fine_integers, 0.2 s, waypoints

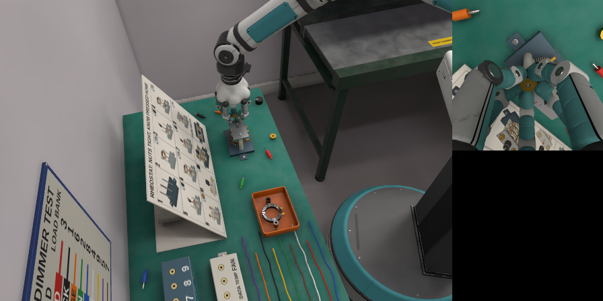R 714 -34 91, 0 0 -100, -29 96 0, 15, tips 0 -15 146, 14 -6 146, 9 13 146, -10 12 146, -14 -4 146. Camera 555 717 884, 16 -60 -78, -98 -17 -7
71446,-3446,9111,4594,-31052,-28,1450,0,-1477,14641,1430,-613,14640,876,1295,14602,-1002,1163,14649,-1439,-411,14620

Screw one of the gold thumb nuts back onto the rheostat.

71449,-3352,9105,-8480,-30215,-21,0,0,-335,14056,-155,155,13700,66,-6,13811,21,-24,13746,36,-37,13737
